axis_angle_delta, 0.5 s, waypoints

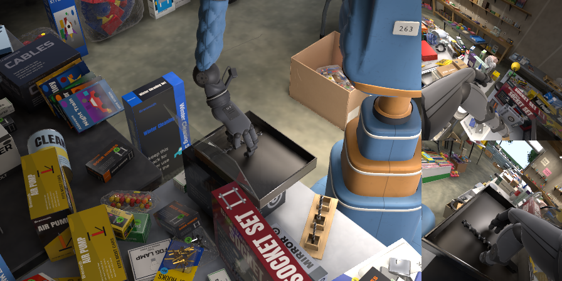R 355 -494 222, 0 1 -100, 70 71 0, 58, tips 17 9 124, 27 84 125, 6 84 125, -13 40 64. L 580 80 521, -6 -86 -50, -99 -2 16, 96, tips 17 13 122, 29 -106 124, 6 -107 125, -18 -107 121. Camera 1415 -426 1311, -70 -10 -71, -8 100 -6

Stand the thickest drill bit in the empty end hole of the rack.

right position: -0.4 -0.4 0.0; gripper: 4.5; thumb: 0.0 0.8 -0.1; index: 0.0 -0.5 0.0; middle: 0.0 -0.5 0.0; ring: 0.0 0.0 0.2
left position: 0.0 0.0 0.0; rotation: -0.59 -0.79 0.17 0.1
